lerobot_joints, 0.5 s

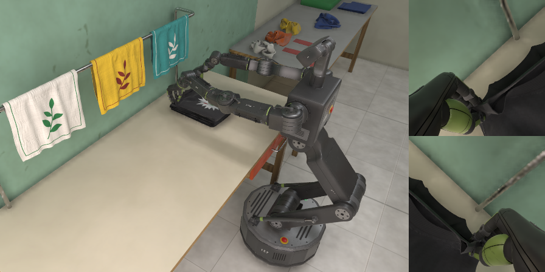R joints 83 2 -65 23 57 -57 12, 745 -112 875, 0 0 -100, 99 14 0, 0, tips 14 40 125, 21 53 126, 1 51 126, -13 47 121, -28 49 109. L joints 83 3 -65 24 57 -57 13, 745 107 878, 0 -1 -100, -99 14 0, 0, tips 14 -37 124, 22 -51 126, 2 -49 125, -13 -47 122, -28 -49 110. Torso joints 338. Base. Camera -262 1437 1968, 40 -66 -63, -84 -54 3
{"right_j1.pos": 83.2, "right_j2.pos": 2.4, "right_j3.pos": -64.9, "right_j4.pos": 22.5, "right_j5.pos": 57.5, "right_j6.pos": -56.5, "right_j7.pos": 11.7, "right_grip.pos": 0, "right_thumb_x.pos": 13.6, "right_thumb_y.pos": 39.6, "right_thumb_z.pos": 125.2, "right_index_x.pos": 21.0, "right_index_y.pos": 53.1, "right_index_z.pos": 126.5, "right_middle_x.pos": 1.4, "right_middle_y.pos": 51.4, "right_middle_z.pos": 126.1, "right_ring_x.pos": -12.8, "right_ring_y.pos": 46.7, "right_ring_z.pos": 121.5, "right_little_x.pos": -27.9, "right_little_y.pos": 49.0, "right_little_z.pos": 109.2, "left_j1.pos": 83.2, "left_j2.pos": 2.7, "left_j3.pos": -65.3, "left_j4.pos": 24.0, "left_j5.pos": 57.3, "left_j6.pos": -56.6, "left_j7.pos": 13.2, "left_grip.pos": 0, "left_thumb_x.pos": 14.5, "left_thumb_y.pos": -37.4, "left_thumb_z.pos": 124.3, "left_index_x.pos": 21.9, "left_index_y.pos": -51.1, "left_index_z.pos": 125.9, "left_middle_x.pos": 1.8, "left_middle_y.pos": -49.0, "left_middle_z.pos": 125.0, "left_ring_x.pos": -12.8, "left_ring_y.pos": -46.5, "left_ring_z.pos": 121.7, "left_little_x.pos": -28.0, "left_little_y.pos": -48.7, "left_little_z.pos": 109.6, "t1.pos": 337.8, "forward.pos": 0.0, "left.pos": 0.0, "turn_left.pos": 0.0}

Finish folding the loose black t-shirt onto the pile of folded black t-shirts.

{"right_j1.pos": 83.0, "right_j2.pos": 2.9, "right_j3.pos": -65.0, "right_j4.pos": 23.5, "right_j5.pos": 57.2, "right_j6.pos": -56.7, "right_j7.pos": 12.2, "right_grip.pos": 0, "right_thumb_x.pos": 20.2, "right_thumb_y.pos": 80.3, "right_thumb_z.pos": 102.8, "right_index_x.pos": 19.0, "right_index_y.pos": 29.0, "right_index_z.pos": 115.2, "right_middle_x.pos": 4.7, "right_middle_y.pos": 39.4, "right_middle_z.pos": 119.9, "right_ring_x.pos": -12.8, "right_ring_y.pos": 46.6, "right_ring_z.pos": 121.5, "right_little_x.pos": -27.8, "right_little_y.pos": 49.0, "right_little_z.pos": 109.2, "left_j1.pos": 82.8, "left_j2.pos": 3.6, "left_j3.pos": -65.6, "left_j4.pos": 25.9, "left_j5.pos": 56.9, "left_j6.pos": -57.0, "left_j7.pos": 14.2, "left_grip.pos": 0, "left_thumb_x.pos": 20.3, "left_thumb_y.pos": -75.0, "left_thumb_z.pos": 104.3, "left_index_x.pos": 18.1, "left_index_y.pos": -26.7, "left_index_z.pos": 113.3, "left_middle_x.pos": 4.7, "left_middle_y.pos": -38.7, "left_middle_z.pos": 119.3, "left_ring_x.pos": -12.8, "left_ring_y.pos": -46.5, "left_ring_z.pos": 121.7, "left_little_x.pos": -27.9, "left_little_y.pos": -48.6, "left_little_z.pos": 109.6, "t1.pos": 337.7, "forward.pos": 0.1, "left.pos": 0.0, "turn_left.pos": 0.0}
